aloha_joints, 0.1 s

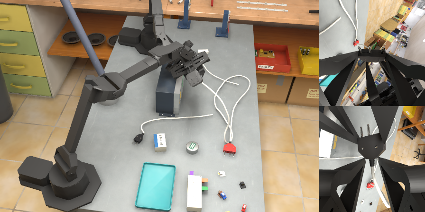R joints 56 29 58 -4 63 116, 402 21 208, 33 39 -86, 77 41 48, 25. L joints 67 8 109 -86 39 38, 379 57 206, 85 -37 -38, 48 23 85, 48. Camera 597 -1066 1107, -23 68 -69, 95 31 -1
[1.161, 0.133, 1.899, -1.504, 0.681, 0.670, 0.72, 0.984, 0.498, 1.006, -0.069, 1.106, 2.028, 0.37]

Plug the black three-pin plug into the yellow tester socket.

[1.160, 0.133, 1.898, -1.505, 0.683, 0.673, 0.66, 0.980, 0.498, 1.006, -0.072, 1.103, 2.026, 0.22]
